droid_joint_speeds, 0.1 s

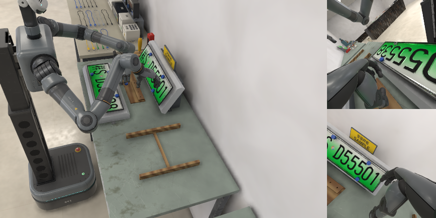R joints 25 56 -11 126 50 -90 44, 560 -250 267, 1 9 -100, 100 1 1, 80, tips 17 -2 124, 28 95 125, 6 95 125, -17 95 121. L joints 50 41 -51 97 97 -74 -58, 505 15 87, -2 -4 -100, 38 93 -4, 15, tips 17 -25 108, 26 -69 109, 6 -44 75, -13 -40 67. Torso joints 721. Base. Camera 129 -1348 1209, 33 65 -69, 92 -37 9

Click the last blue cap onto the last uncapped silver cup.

[0.02, 0.00, 0.00, -0.01, 0.01, -0.01, 0.00, 0.17, 0.000, 0.000, 0.000, 0.000, 0.000, 0.000, 0.000, 0.000, 0.000, 0.000, 0.000, 0.000, 0.13, 0.02, -0.05, -0.63, 0.28, -0.22, -0.67, 0.83, 0.000, 0.000, 0.000, 0.000, 0.000, 0.000, 0.000, 0.000, 0.000, 0.000, 0.000, 0.000, -0.006, 0.000, 0.000, 0.00]
